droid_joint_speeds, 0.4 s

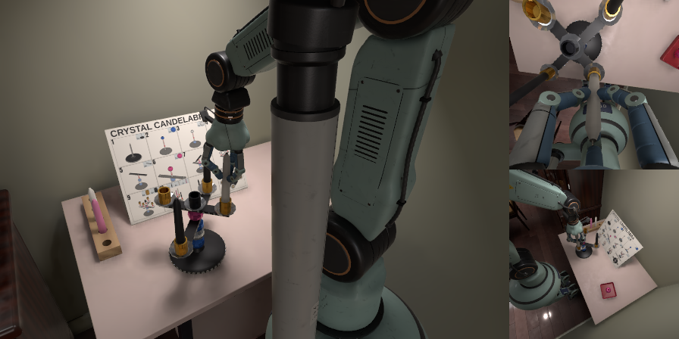R joints 1 -11 130 1 51 122, 294 -1 301, 2 1 -100, -55 -83 -2, 11, tips 0 -14 144, 11 7 144, -11 7 144. Torso joints 273. Base. Camera -165 403 769, 54 -59 -59, -70 -71 7

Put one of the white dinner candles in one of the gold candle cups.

[0.00, 0.06, 0.05, 0.00, -0.11, 0.00, 0.89, 0.000, 0.000, 0.000, 0.000, 0.000, 0.000, 0.000, 0.000, 0.000, 0.000, 0.000, 0.000, 0.000]
